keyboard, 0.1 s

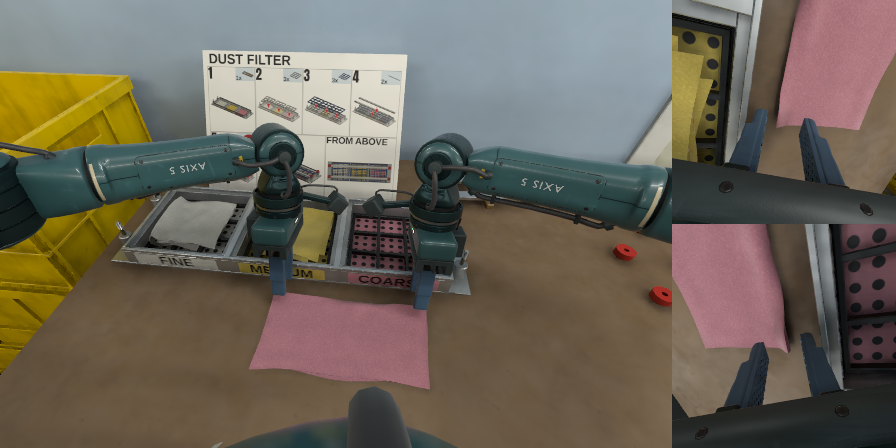R 129 423 297, -4 96 -28, 10 29 95, 32. L -85 422 322, -3 96 -29, -12 -29 -95, 32. Base. Head 6 43. Camera 464, 0 68 73, 100 0 0

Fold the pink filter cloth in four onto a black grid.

R> r4 L> r3 z2
